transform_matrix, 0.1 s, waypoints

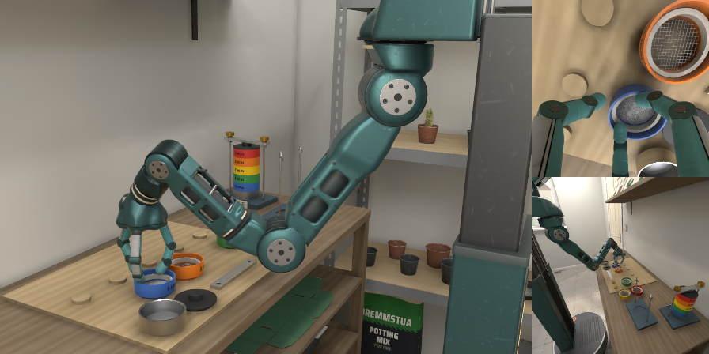R 507 175 50, 0 0 -100, -99 10 0, 44, tips 0 -30 153, 26 15 154, -27 15 154. Base. Camera -184 979 509, 45 -86 -25, -88 -47 2
matrix: -0.104 -0.995 -0.004 0.507 -0.995 0.104 -0.002 0.175 0.003 0.004 -1.000 0.050; gripper: 0.044; thumb: 0.000 -0.030 0.153; index: 0.026 0.015 0.154; middle: -0.027 0.015 0.154
base: 0.000 0.000 0.000

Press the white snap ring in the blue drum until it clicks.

matrix: -0.115 -0.993 -0.003 0.503 -0.993 0.115 0.002 0.176 -0.002 0.003 -1.000 0.064; index: 0.026 0.015 0.153; middle: -0.026 0.015 0.152
base: 0.000 0.000 0.001
